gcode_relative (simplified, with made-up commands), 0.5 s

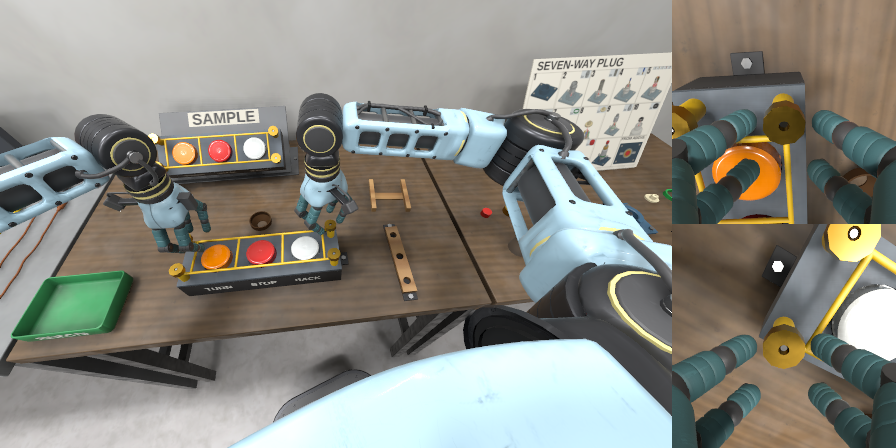R 433 -146 96, 0 0 -100, -20 98 0, 33, tips 18 -24 131, 19 24 131, -19 24 131, -19 -24 131. L 499 119 95, 0 0 -100, 93 -36 0, 34, tips 19 25 131, 19 -25 131, -19 -24 131, -19 24 131. Base. Camera 122 -31 524, 54 -24 -80, -41 -91 0

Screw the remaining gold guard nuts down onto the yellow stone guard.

T1 G91 G1 X-17.6 Y10.7 Z-0.6 A0.1 B-0.1 C64.7 S32.2
T1 M100 (middle) 0.0 -1.3 -0.1
T2 G91 G1 X18.1 Y8.9 Z-0.5 A0.1 B0.1 C64.3 S32.8
T2 M100 (index) 0.0 1.3 0.0
T2 M100 (ring) 0.0 -1.3 -0.1
